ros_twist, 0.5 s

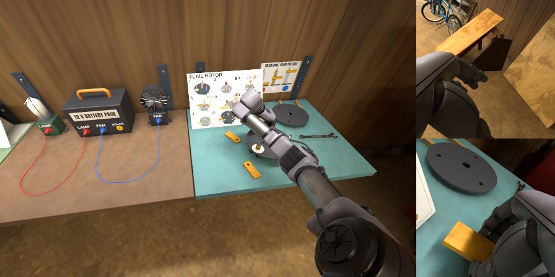R 333 -810 81, 6 -9 -99, -72 -69 2, 32, tips 14 23 124, 23 70 125, 5 70 125, -13 69 122, -32 65 110. L 538 459 343, 71 41 -57, 50 -87 0, 96, tips 15 12 123, 26 -105 124, 5 -106 125, -16 -106 122, -40 -102 103. Base. Head -58 45. Camera 203 -69 675, 37 -60 -71, -85 -53 0

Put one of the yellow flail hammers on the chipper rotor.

right_twist: {linear: {x: 0.000, y: 0.000, z: 0.000}, angular: {x: 0.00, y: 0.00, z: 0.00}}
right_gripper: {position: 0.040}
right_thumb: {thumb_x: -0.001, thumb_y: -0.023, thumb_z: 0.002}
right_index: {index_x: 0.001, index_y: 0.016, index_z: 0.001}
right_middle: {middle_x: 0.000, middle_y: 0.014, middle_z: 0.000}
right_ring: {ring_x: -0.001, ring_y: 0.012, ring_z: 0.000}
right_little: {little_x: -0.003, little_y: 0.013, little_z: 0.000}
left_twist: {linear: {x: 0.000, y: 0.000, z: 0.000}, angular: {x: 0.00, y: 0.00, z: 0.00}}
left_gripper: {position: 0.096}
left_thumb: {thumb_x: 0.000, thumb_y: 0.000, thumb_z: 0.000}
left_index: {index_x: 0.000, index_y: 0.000, index_z: 0.000}
left_middle: {middle_x: 0.000, middle_y: 0.000, middle_z: 0.000}
left_ring: {ring_x: 0.000, ring_y: 0.000, ring_z: 0.000}
left_little: {little_x: 0.000, little_y: 0.000, little_z: 0.000}
cmd_vel: {linear: {x: 0.000, y: 0.000}, angular: {z: 0.000}}
head: {pan: 0.00, tilt: 0.00}
